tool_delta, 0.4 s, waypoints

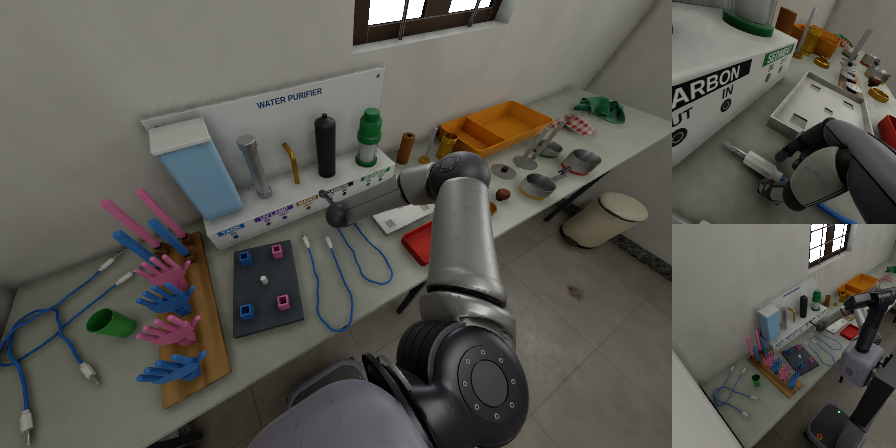R 50 607 497, -21 89 40, 89 0 46, 14, tips 13 21 105, 13 57 105, 5 37 62, -9 34 55. Base. Head -29 53. Camera 624, 0 80 60, 100 0 0

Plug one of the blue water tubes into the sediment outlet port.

R500499508500500500499t500500500i500500500m500500500r500500500 B500500500 E499500
